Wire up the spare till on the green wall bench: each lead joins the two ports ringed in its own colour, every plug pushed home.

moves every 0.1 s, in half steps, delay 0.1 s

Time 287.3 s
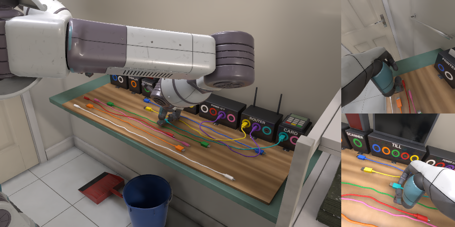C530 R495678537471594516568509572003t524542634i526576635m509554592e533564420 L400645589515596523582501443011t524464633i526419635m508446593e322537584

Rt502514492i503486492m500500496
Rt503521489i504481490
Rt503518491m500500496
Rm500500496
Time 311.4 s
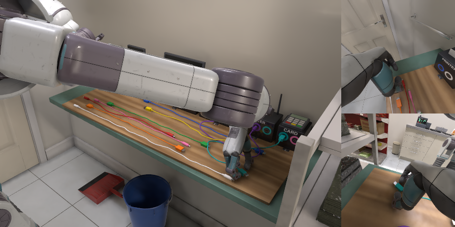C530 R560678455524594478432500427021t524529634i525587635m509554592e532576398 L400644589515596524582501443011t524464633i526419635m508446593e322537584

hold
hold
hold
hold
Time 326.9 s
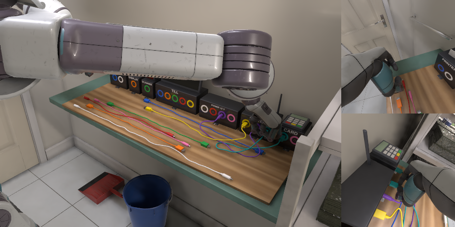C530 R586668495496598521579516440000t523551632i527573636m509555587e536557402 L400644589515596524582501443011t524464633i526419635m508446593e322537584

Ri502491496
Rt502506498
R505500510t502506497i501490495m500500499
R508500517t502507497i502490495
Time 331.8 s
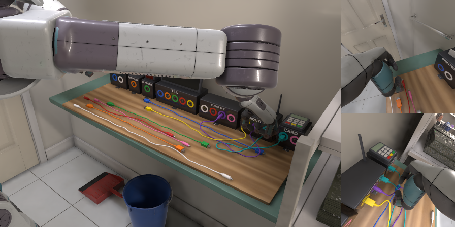C530 R574658490496598522586515451012t524535634i526581635m508554593e536551389 L400644588515596524582501443011t524464633i526419635m508446593e322537584

R410502571502462497500
R410504574502462497500
R411500570503460495500
R410498567505460496500
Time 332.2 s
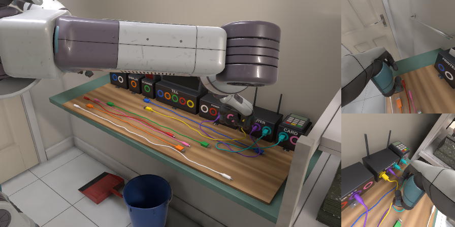C530 R556658503493597521596512476012t524535634i526581635m508554593e536551395 L400645589515596523582501443011t524464633i526419635m508446593e322537584

R410500567505462496500e499500539
R411502570507462497500e499500544
R410500571507462497500e499502544
R412504568505462499500e496506545
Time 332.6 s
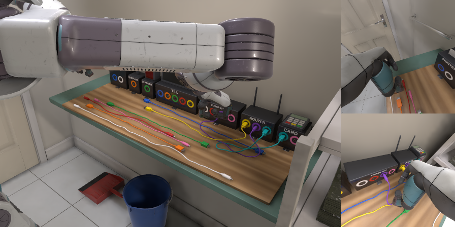C530 R537658517491597522600509504012t524535634i526581635m508554593e536552404 L400644589515596524582501443011t524464633i526419635m508446593e322537584

R412500568505462499500e495506546
R412498568507460497500e494506548
R410502567507460497500e492508551
R412502568507462500500e492508551
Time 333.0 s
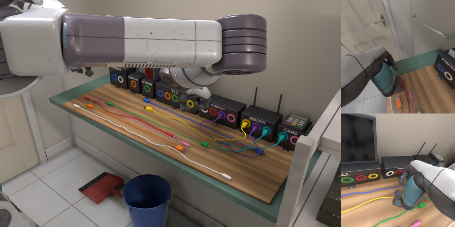C530 R519659531487597522595506531012t524535634i526581635m508554593e535553415 L400645589515596523582501443011t524464633i526419635m508446593e322537584

R412498571507462500500e489506552
R411504570507462500500e487510555
R413500569507462500500e487508555
R417500567509464501500e486506554
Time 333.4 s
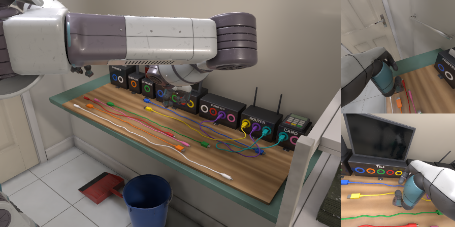C530 R500659545482596522583503556012t524535634i526581635m508554593e532554427 L400644589515596524582501443011t524464633i526419635m508446593e322537584

R425508557506466501500
R437514550506470501500
R459528533506476501500
R478538517503482502500
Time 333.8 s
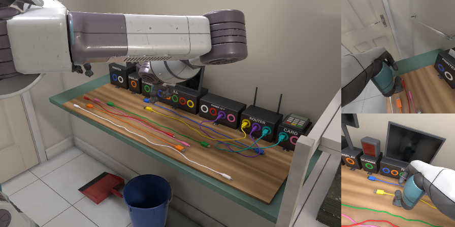C530 R485660557477595521568500573012t524535634i526581635m508554593e529557436 L400644589515596524582501443011t524464633i526419635m508446593e322537584

R497526505
R501508503502498501500
hold
hold
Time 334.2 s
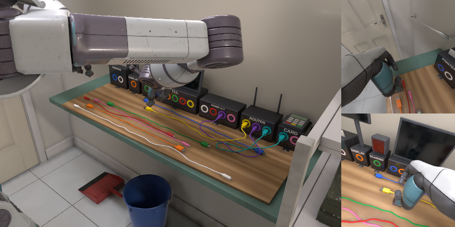C530 R484665558475595521563500577012t524535634i526581635m508554593e529559437 L400644589515596524582501443011t524464633i526419635m508446593e322537584

R487522511
R474544524
R465560530
R471554529e476542539
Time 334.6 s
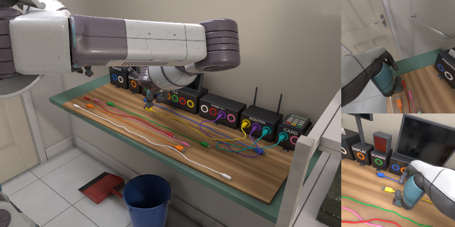C530 R479672562475595520564500577012t524535634i526581635m508554593e526565442 L400645589515596523582501443011t524464633i526419635m508446593e322537584

R477546519e481534528
R486538508e485528517
R496520502
hold
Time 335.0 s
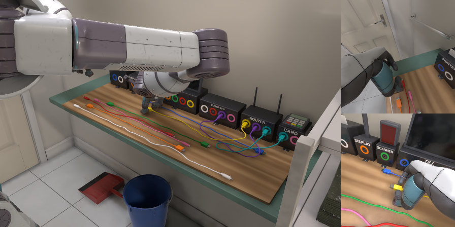C530 R476678565475595521564500577012t524535633i526581635m508554593e523570446 L400644589515596524582501443011t524464633i526419635m508446593e322537584

Rt500503499i500496499m500500498
Rt500506499i501493498m500499496
R500512500t501510497i502489496
Rt502517494i503485493m500500496
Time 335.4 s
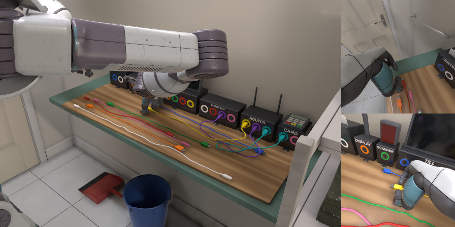C530 R476679564475595521564500577008t524537631i527576634m508554590e523570446 L400645588515596523582501443011t524464633i526419635m508446593e322537584

Rt502520493i503485493m500500496
Ri503486493m500500496
Rt502518493i503485492m500500496
Rt502519492i502484491m500500496
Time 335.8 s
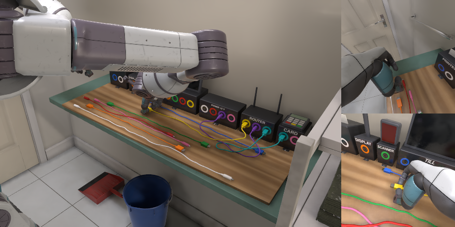C530 R476679564475595521564500577002t525541631i529573633m508554585e523570446 L400644588515596524582501443011t524464633i526419635m508446593e322537584

Rt502519492i501483491m500500496
Rt502520492i499483491m500500496
hold
R502508501500502500500m500501498
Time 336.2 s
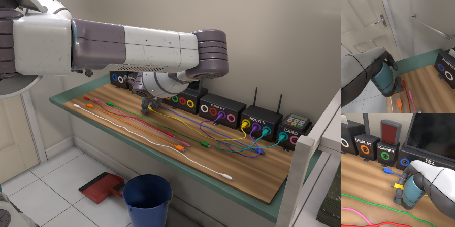C530 R476679564475594521564500577002t524541632i527573634m509554580e523570446 L400644588515596524582501443011t524464633i526419635m508446593e322537584

R502492501500504500500
R502472501500510500500
R501454503501522498500
R500446500501534498500t502516493i503484491m500501499
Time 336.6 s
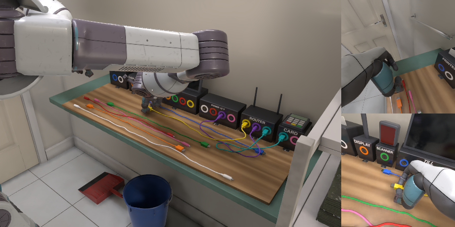C530 R476675565476594522568500574002t524542632i527574635m508555579e524569446 L400645589515596523582501443011t524464633i526419635m508446593e322537584

R496446495500538500500t502512495i502488493m500501498
R500448493500540500500t503513494i503487492m500501499e496488514
R509454489500542500500t503515493i503485491
R518462483498542499500t503517491i504483489
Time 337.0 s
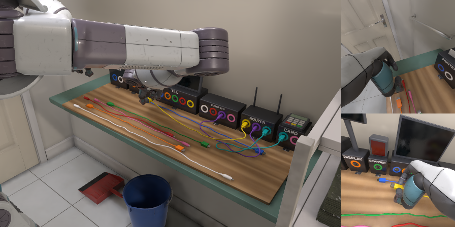C530 R476664564483594529585499553002t524542632i527574635m508556578e523567447 L400644589515596524582501443011t524464633i526419635m508446593e322537584

R527474474498542499500t503519490i504481488
R533484469498540499500
R538494465498542499500m500500501
R538500465498542499500
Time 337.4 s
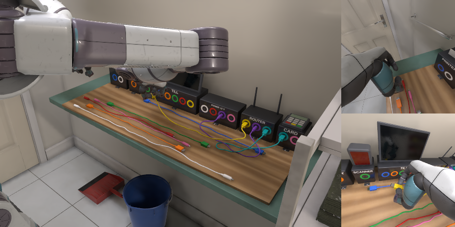C530 R483659559491594532596500527002t524542632i527574635m508556578e523568446 L400644589515596524582501443011t524464633i526419635m508446593e322537584

R535506465500542500500
R537506466498540499500
R537504466498540499500
R538504465498542499500
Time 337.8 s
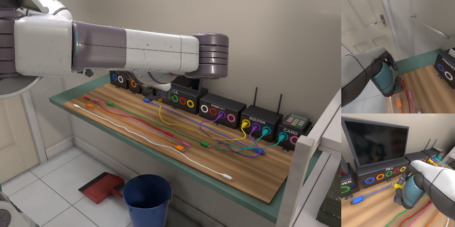C530 R491660552500594533600500498002t524542632i527574635m508556579e523572445 L400644589515596523582501443011t524464633i526419635m508446593e322537584

R538506465498542499500
R539506467498542499500
R538504469498542499500
R538508469498542499500e496496510
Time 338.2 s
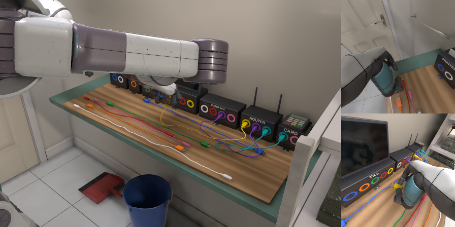C530 R499660545510594531595500469002t524542632i527574635m508556579e523575444 L400644589515596524582501443011t524464633i526419635m508446593e322537584

R541510476500540500500e496482518
R543512484501540498500e493492519
R536524499498540499500
R529530511498538499500
